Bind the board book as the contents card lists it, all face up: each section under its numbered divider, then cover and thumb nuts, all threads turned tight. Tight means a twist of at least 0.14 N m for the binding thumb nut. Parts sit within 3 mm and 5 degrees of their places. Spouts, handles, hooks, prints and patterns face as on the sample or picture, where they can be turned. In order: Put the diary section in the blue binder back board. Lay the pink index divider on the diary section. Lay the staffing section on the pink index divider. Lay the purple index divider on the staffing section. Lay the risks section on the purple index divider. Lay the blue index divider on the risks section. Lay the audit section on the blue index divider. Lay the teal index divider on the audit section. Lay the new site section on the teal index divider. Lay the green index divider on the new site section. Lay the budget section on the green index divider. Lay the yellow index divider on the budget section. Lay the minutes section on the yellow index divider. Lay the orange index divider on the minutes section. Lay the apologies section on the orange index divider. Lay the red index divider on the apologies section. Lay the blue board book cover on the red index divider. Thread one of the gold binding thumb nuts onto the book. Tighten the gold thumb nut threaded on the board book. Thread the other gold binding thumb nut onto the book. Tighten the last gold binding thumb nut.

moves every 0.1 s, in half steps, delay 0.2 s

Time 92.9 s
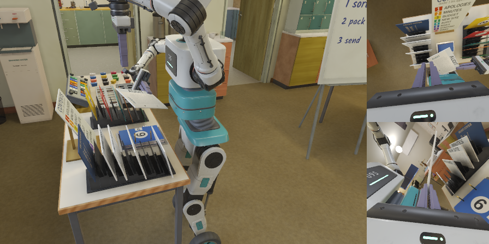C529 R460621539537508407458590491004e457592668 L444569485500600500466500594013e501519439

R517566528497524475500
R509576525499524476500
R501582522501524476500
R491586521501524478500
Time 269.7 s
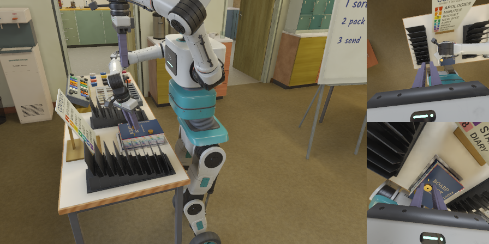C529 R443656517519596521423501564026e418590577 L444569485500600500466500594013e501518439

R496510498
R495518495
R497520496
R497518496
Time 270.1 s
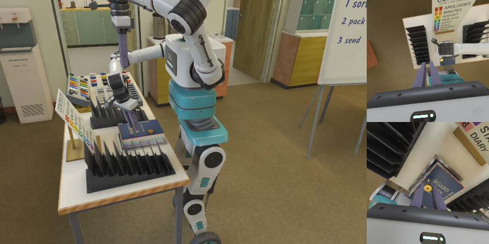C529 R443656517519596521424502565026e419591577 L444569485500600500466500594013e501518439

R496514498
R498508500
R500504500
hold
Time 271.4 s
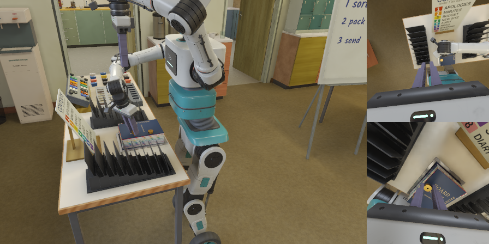C529 R442662516519596521424501565026e419593576 L444569485500600500466500594013e501518439

hold
R500504500
R500506500
R500508500
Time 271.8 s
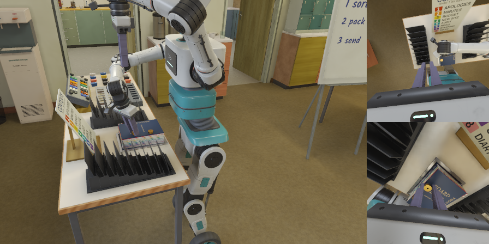C529 R442663516519596521424501565026e419593576 L444569485500600500466500594013e501518439

R500506500
hold
hold
R500500500
hold
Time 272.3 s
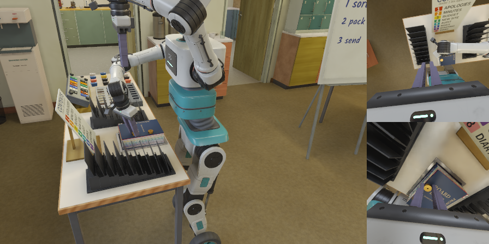C529 R443664516519596521424502565026e420594576 L444569485500600500466500594013e501518439

hold
hold
R500500500500500500511
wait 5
R500500500498500502500
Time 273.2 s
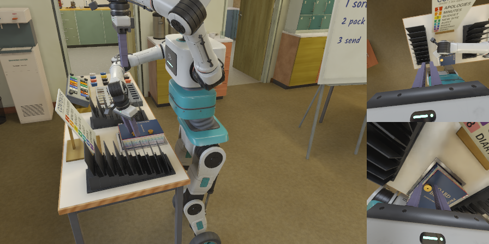C529 R443664516519596521424502565037e420594576 L444569485500600500466500594013e501518439

R500502500496500503500
R500504500491500509500
R498506500484500516500
R500504500479500520500
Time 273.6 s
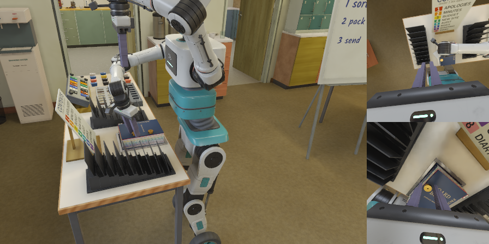C529 R443664516518596519424502564037e419594577 L444569485500600500466500594013e501518439

R500500502480500518500
R500500500484498514500
R500500500491500509500
R500500500496484503500
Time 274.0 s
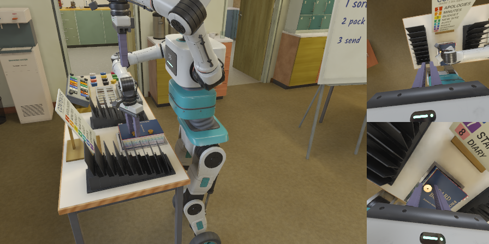C529 R442665516503600504423500564037e417593584 L444569485500600500466500594013e501518439

R500500500498444502500
R500502500500412500500
R500500500500400500500
R500500500500400500500
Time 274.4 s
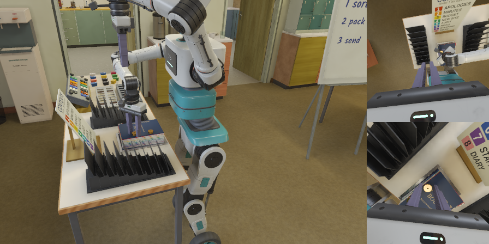C529 R442665516500600500408500540037e417592586 L444569485500600500466500594013e501518439

R500500500500400498500
R500500500500400498500
R500500500500400500500
R502500500500398500500
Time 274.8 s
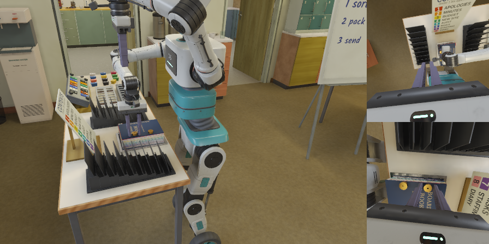C529 R442665516500600500407500464037e416589586 L444569485500600500466500594013e501518439

R500498500500398500500
R500500500500400500500
R500500500500400498500
R500500500500398498500
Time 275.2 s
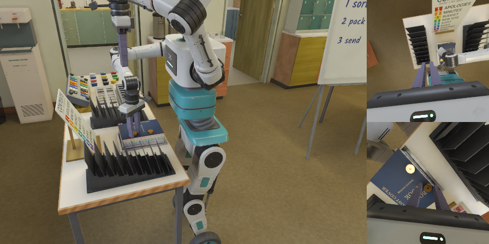C529 R442665516500600500459500409037e416586585 L444569485500600500466500594013e501518439

R500500500500398500500
R500500500500400500500
R500500500500400500500
R500500500500400500500
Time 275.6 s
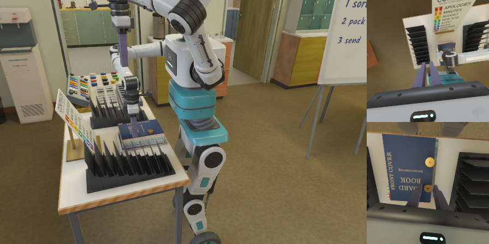C529 R442665516500600500535500406037e416584585 L444569485500600500466500594013e501518439

R500500500500400500500
R500500500500398500500
R500500500500398500500
R500500500500416500500
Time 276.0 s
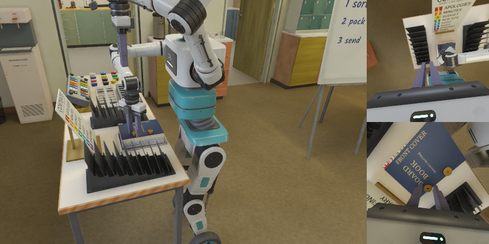C529 R442665516500600500586500448037e416582584 L444569485500600500466500594013e501518439

R500500500500456500500
hold
hold
R500500500500500500463
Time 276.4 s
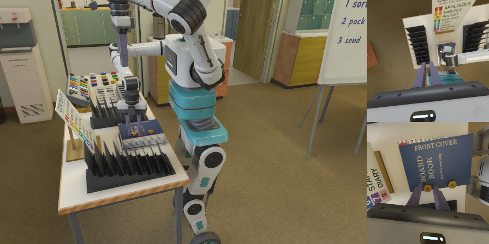C529 R442665516500600500600500504037e416581584 L444569485500600500466500594013e501518439

hold
hold
hold
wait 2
R500500500500504500500
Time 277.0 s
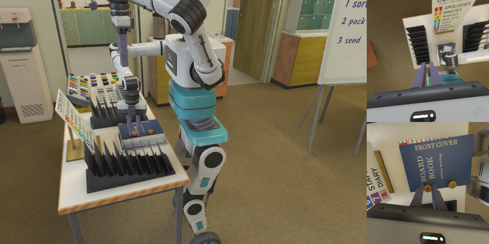C529 R442665516500600500600500505026e416581584 L444569485500600500466500594013e501518439

R500500500500536500500
R500500500500578500500
R500500500500600500500
R500500500500606500500
R500500500500606500500
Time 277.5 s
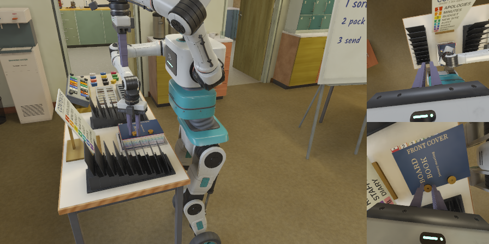C529 R442665516500600500597500475025e416581584 L444569485500600500466500594013e501518439

R500500500500604500500
R500500500500604500500
R500500500500606500500e500502502
R498500500500606500500
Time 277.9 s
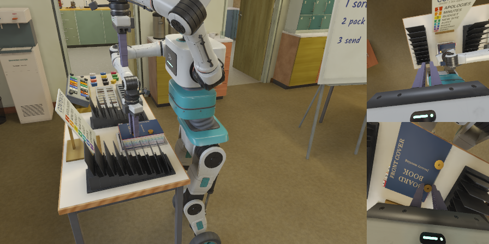C529 R443665516500600500549500413025e416584585 L444569485500600500466500594013e501518439

R498500502500606500500
R500500502500606500500
R502500500502604500500
R502500500500604500500
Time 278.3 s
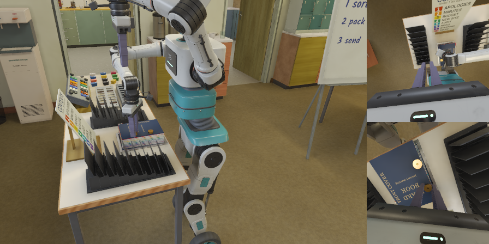C529 R442665516500600500470500404024e416585585 L444569485500600500466500594013e501518439

R500500500500606500500
R500500500500606500500
R500500500500606500500
R500500500500606500500
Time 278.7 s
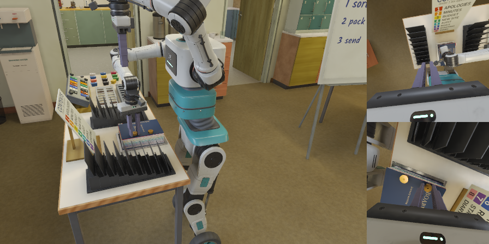C529 R442665516500600500410500455024e416588586 L444569485500600500466500594013e501518439

R500500500500606500500
R500500500500604500500
R500500500500604500500
R500500500500606500500
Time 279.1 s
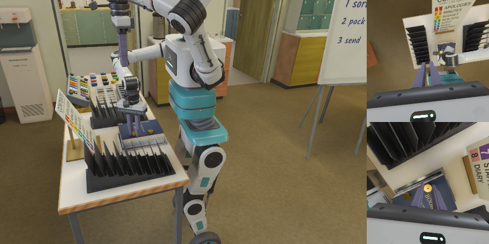C529 R442665516500600500406500535024e417592586 L444569485500600500466500594013e501518439

R500500500502606500500
R500500500502606500500
R500500500500606500500
R500500500500604500500
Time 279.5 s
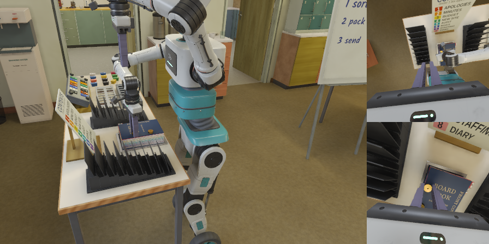C529 R442665516500600500460500592024e417596587 L444569485500600500466500594013e501518439

R500500500502604500500
R500500500502606500500
R500500500500604500500
R500500500500570500500
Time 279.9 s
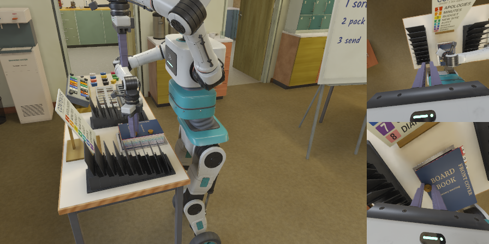C529 R442665516500600500539500592024e419600587 L444569485500600500466500594013e501518439

R500500502502526500500
hold
hold
R500500500500500500512
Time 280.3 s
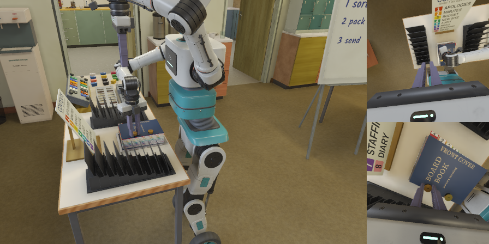C529 R442665516500600500579500561024e420604587 L444569485500600500466500594013e501518439

hold
hold
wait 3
R500500500500482500500
R500500500500440500500
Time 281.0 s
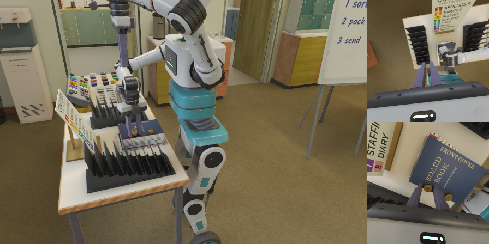C529 R442665516500600500579500561036e420604587 L444569485500600500466500594013e501518439

R500500500500406500500
R500500502500394500500
R500500500500394500500
R500500500500394500500
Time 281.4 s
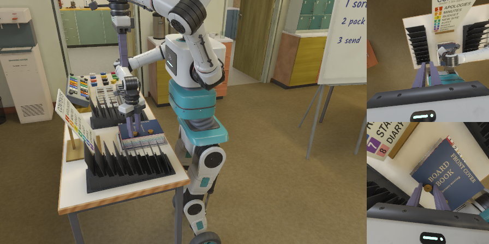C529 R442665516500600500548500587036e419601587 L444569485500600500466500594013e501518439

R500498500500392500500
R500500500500392500500
R500500498500392498500
R500500500500394498500
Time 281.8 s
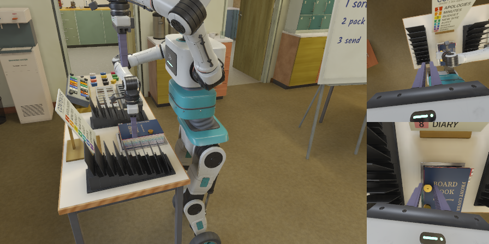C529 R442665516500600500469499595036e418596587 L444569485500600500466500594013e501518439

R500500500498394500500
R500500502500392500500
R500500500500392500500
R500500500500394500500
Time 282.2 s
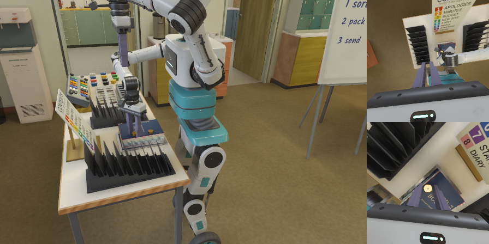C529 R442665516500600500409500542036e417592586 L444569485500600500466500594013e501518439

R500500500500394500500
R500498498500392498500
R500500500500392498500
R500500500500392500500
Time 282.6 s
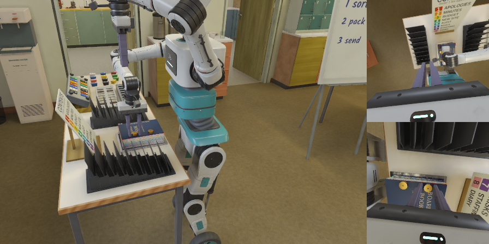C529 R442665516500600500408500461036e416589585 L444569485500600500466500594013e501518439

R500500500500392500500
R500500500500394500500
R500500500500394500500
R500500500500392498500
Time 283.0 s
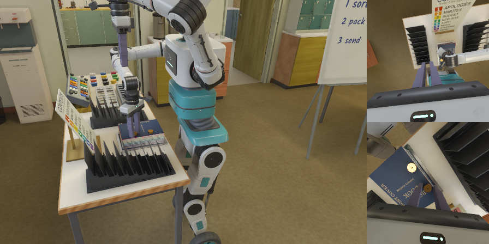C529 R442665516500600500467500406036e416586585 L444569485500600500466500594013e501518439

R500500500500392498500
R500500500500394500500
R500500500500394500500
R500500500500392500500
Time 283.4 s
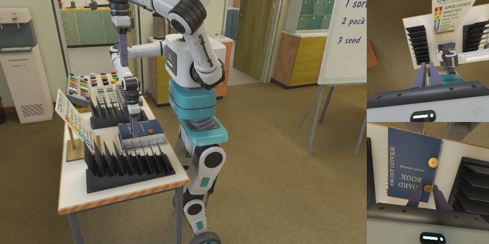C529 R442665516500600500546500411036e416583585 L444569485500600500466500594013e501518439

R500500500500392500500
R500500500500392500500
R500500500500410500500
R500500500500452500500
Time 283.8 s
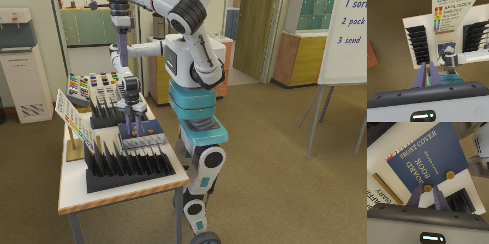C529 R442665516500600500597500474036e416581584 L444569485500600500466500594013e501518439

hold
hold
R500498500500502500464
hold
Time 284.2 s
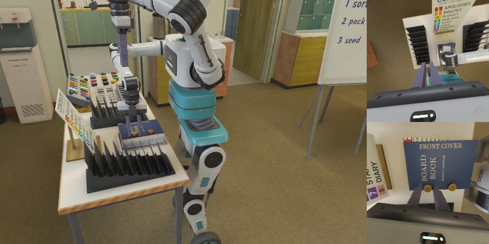C529 R443665516500600500599500516036e416580584 L444569485500600500466500594013e501518439

R500500500500500500500
hold
R500500500500502500500
R500502500500536500500
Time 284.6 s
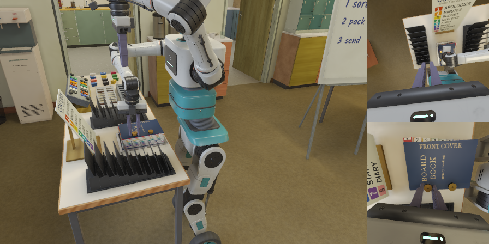C529 R442665516500600500599500516026e416580584 L444569485500600500466500594013e501518439

R500502500500580500500
R500502500500604500500
R500502500500608500500e500504502
R500502500500608500500
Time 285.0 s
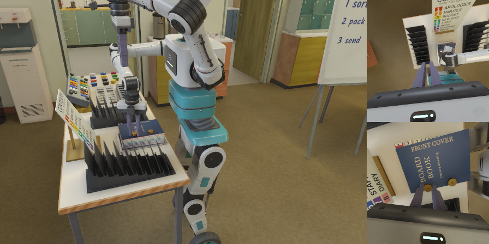C529 R442665516500600500600500496026e416581584 L444569485500600500466500594013e501518439

R500502500500608500500
R500502500500608500500
R500502500500606500500
R500502500500606500500
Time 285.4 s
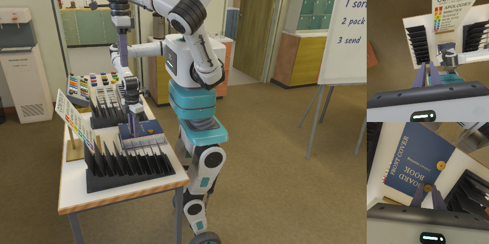C529 R442665516500600500556500417026e416583584 L444569485500600500466500594013e501518439

R500502500500608500500
R500502500502608500500
R500502500502608500500
R500502500500608500500
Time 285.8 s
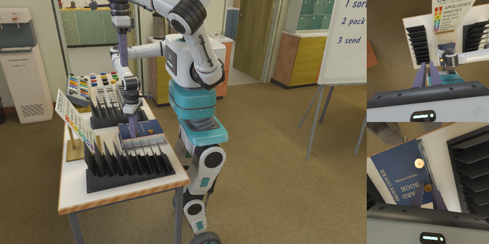C529 R442665516500600500477500403026e416585585 L444569485500600500466500594013e501518439

R500502500500608500500
R500500500500606500500
R500500500500606500500
R500502500500608500500
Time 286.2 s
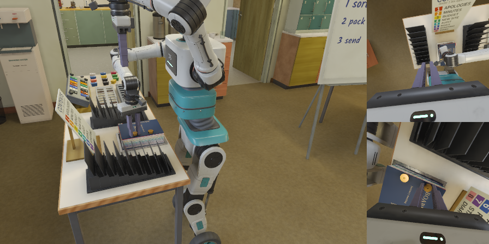C529 R442665516500600500413500451026e416588586 L444569485500600500466500594013e501518439

R500502500500608500500
R500502500500608500500
R500500500502608500500
R500502500502608500500
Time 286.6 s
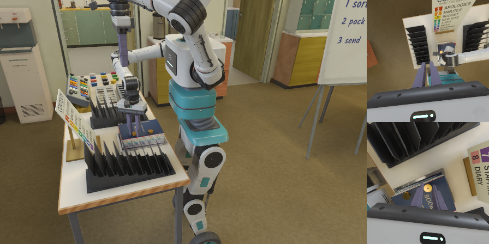C529 R442665516500600500405500531026e417592586 L444569485500600500466500594013e501518439

R500502500500608500500e502510502
R500502500500608502500
R500500500502606502500
R500500500500606500500
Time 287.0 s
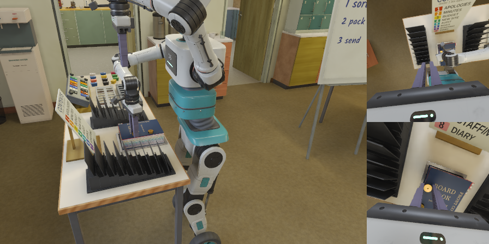C529 R443665516501600500459500591026e417595587 L444569485500600500466500594013e501518439

R500502500500608500500
R500502500500608500500
R500500500500604500500
R500500500500570500500
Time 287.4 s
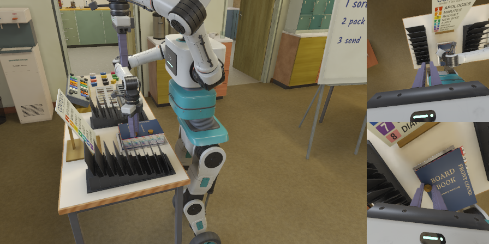C529 R443665516500600500539500592026e418599587 L444569485500600500466500594013e501518439

R500500500500528500500
hold
hold
R500500500500500500511
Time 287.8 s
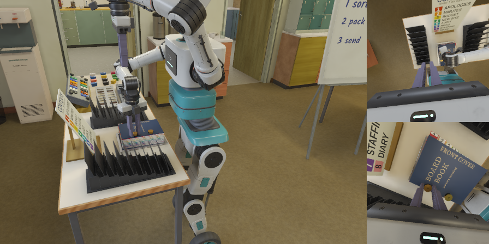C529 R442665516500600500580500560026e419603587 L444569485500600500466500594013e501518439

hold
hold
hold
hold
hold
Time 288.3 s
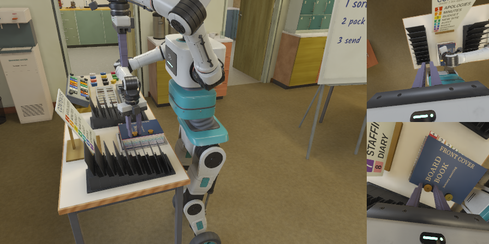C529 R443665516500600500580500560037e419603587 L444569485500600500466500594013e501518439

R500500500500482500500
R500500500500440500500
R500500500500406500500
R500500500500394500500
R500500500500392500500
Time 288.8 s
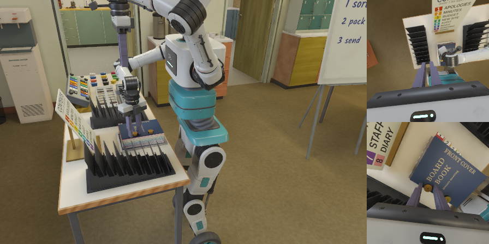C529 R443665516500600500565500576037e419601587 L444569485500600500466500594013e501518439

R500500500500392498500
R500500500500392498500
R500500500498394500500
R500500500500394500500
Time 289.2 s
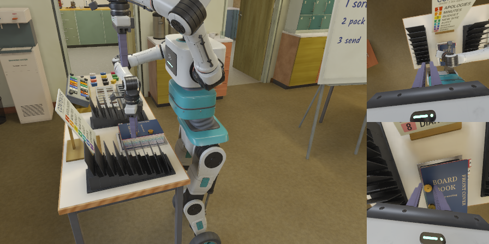C529 R443665516500600501489499599037e418597587 L444569485500600500466500594013e501518439

R500500500500392500500
R500500500500392500500
R500500500500392500500
R500500500500392500500
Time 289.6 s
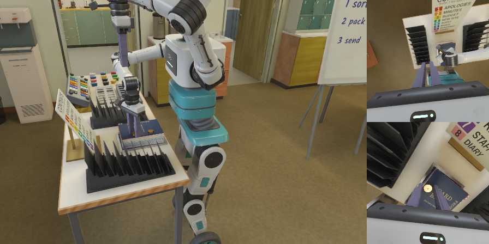C529 R442665516500600500419500559037e417593586 L444569485500600500466500594013e501518439

R500500500500392498500
R500500500500392498500
R500500500500394500500
R500500500500394500500
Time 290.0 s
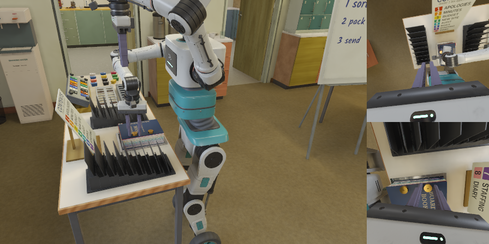C529 R443665516500600501400500491037e416589585 L444569485500600500466500594013e501518439

R500500500500392498500
R500500500500392498500
R500500500500392500500
R500500500498392500500
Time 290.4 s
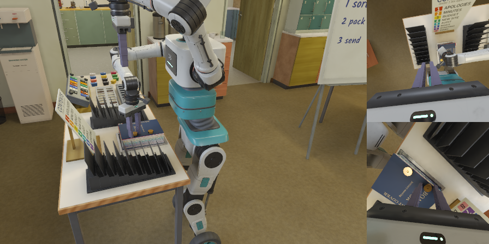C529 R442665516500600501448501415037e416586585 L444569485500600500466500594013e501518439

R500500500500394500500
R500500500500394500500
R500500498500392500500
R500500500500392500500
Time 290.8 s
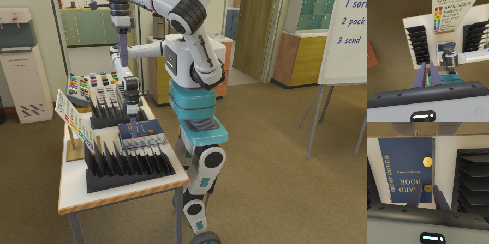C529 R442665516500600500527500404037e416584585 L444569485500600500466500594013e501518439

R500498500500392500500
R500500500500392500500
R500500500500392500500
R500500500500410500500
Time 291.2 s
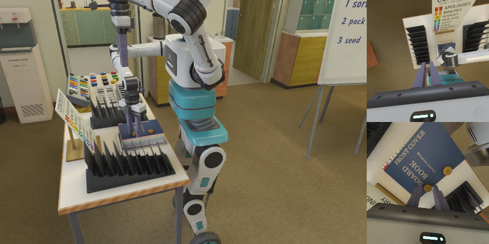C529 R442665516500600500590500455037e416582584 L444569485500600500466500594013e501518439

R500500500500452500500
hold
hold
R500500500500502500463
